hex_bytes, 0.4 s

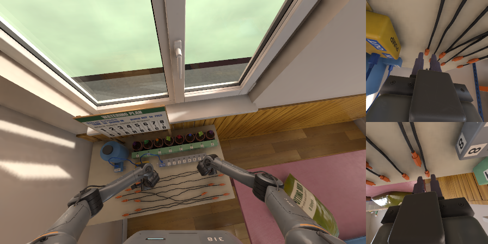R 248 972 67, 58 81 12, -20 0 98, 20. L -302 973 -44, -57 81 -12, 20 0 -98, 20. Base. Head 0 66. Camera 1018, 0 91 41, 100 0 0

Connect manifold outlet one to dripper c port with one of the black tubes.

7B37FD95C7FE5FF807C837C780E94C8065F380EC96800800800800800
